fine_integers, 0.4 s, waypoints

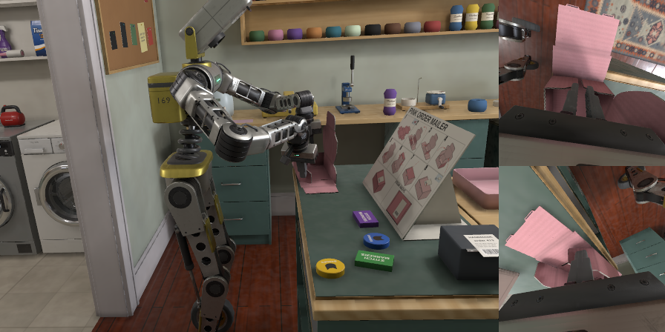R 401 -129 912, 13 41 -90, -93 35 2, 0. L 436 81 930, 9 0 -100, 100 2 9, 15. Base. Camera 323 -1507 1375, -7 95 -30, 100 6 -5
40125,-12863,91210,-15639,22786,3798,0,43650,8102,93028,21490,21959,997,1505,0,0,0

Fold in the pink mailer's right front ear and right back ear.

41355,-7721,91376,-16759,24555,3353,0,43600,8137,92610,21544,21981,928,1600,3,2,2
